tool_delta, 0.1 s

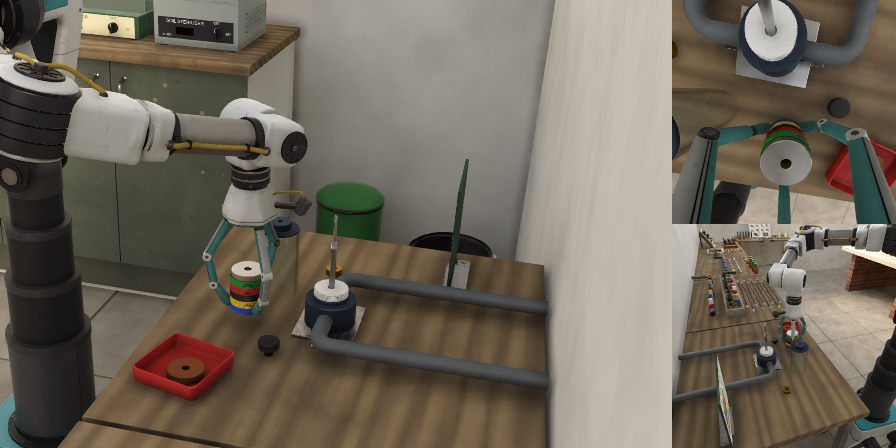R -103 695 1213, 0 100 1, -52 0 -85, 48, tips 0 -28 198, 27 16 199, -28 17 199. Base. Camera 739, 2 41 91, 100 -5 0

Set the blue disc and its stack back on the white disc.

R501499444500500500485t500517496i477486493m523487493 B500500500
